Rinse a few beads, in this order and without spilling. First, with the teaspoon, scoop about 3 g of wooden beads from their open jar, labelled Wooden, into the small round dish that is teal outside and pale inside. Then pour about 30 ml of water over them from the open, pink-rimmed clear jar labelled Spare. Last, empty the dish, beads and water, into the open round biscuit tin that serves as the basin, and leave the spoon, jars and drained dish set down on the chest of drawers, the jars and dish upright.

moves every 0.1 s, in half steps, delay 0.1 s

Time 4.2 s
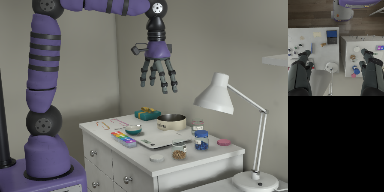C512 R510562590500600500453500588126t518426647i518574647m482574647r482426647e428493579

hold
R497504510
R496510523500498500500
R490520548500494500500t500503501i500496501m500496501r500504501
R486530576500492500500t500507502i500490503m500490503r500510503
R482538594500490500500t500501500i500499500m500499500r500501500
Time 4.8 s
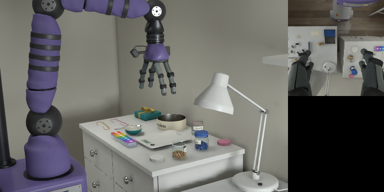C512 R508568603500600500449500586121t518431648i518568648m482568648r482432648e429493580

R480542601500490500500t500506501i500491502m500491502r500509502
R480544601500490500500t500499499i500502498m500502498r500498498
R481544603502488499500t500503501i500495501m500495501r500505501
R481544603502488499500t500510501i500485502m500485502r500515502
R481542603500490500500t500501500i500499500m500499500r500501500
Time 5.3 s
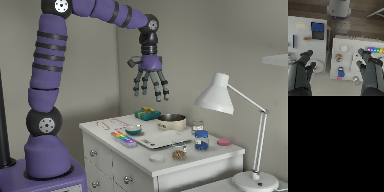C512 R503579629500600500440500580110t518436649i518561649m482561649r482439649e435495587

R481542603500490500500t500506501i500493501m500493501r500507501
R479544604502488499500t500495498i500509497m500509497r500491497
R479544604502488499500t500499498i500505498m500505498r500495498
R481542603502490499500t500505500i500495500m500495500r500505500
R481544603502490499500t500502499i500503499m500503499r500497499
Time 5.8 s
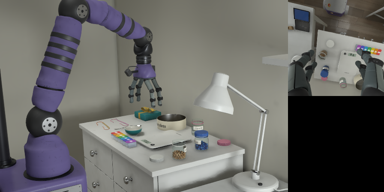C512 R498593661500600500432500573104t518439648i518560648m482560648r482440648e447500600

R479544604502490499500
R479542604500488500500t500499499i500504499m500504499r500496499
R481542603500488500500t500506501i500494501m500494501r500506501
R481544603502490499500t500501500i500500499m500500499r500500499
R479544604502490499500t500500499i500498499m500498499r500502499
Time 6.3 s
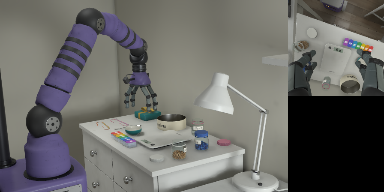C512 R493604688500600499425500566103t518442647i518561648m482561648r482439648e456512619

R481544603502488499500t500499499i500499499m500499499r500501499
R481544603502488499500t500502501i500496501m500496501r500504501
R481542603502490499500t500512502i500483502m500483502r500518502
R479542604500490500500t500501500i500499500m500499500r500501500
R480544601500490500500t500507500i500489500m500489500r500511500
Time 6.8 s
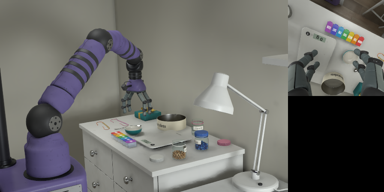C512 R488616717500600499418500558088t518447648i518552648m482552648r482449648e459534642

R483542596502490499500t500496499i500504498m500504498r500495498
R486530576502492499500t500500499i500498499m500498499r500502499
R492520552502494499500t500497499i500506499m500506499r500494499
R496508529
hold
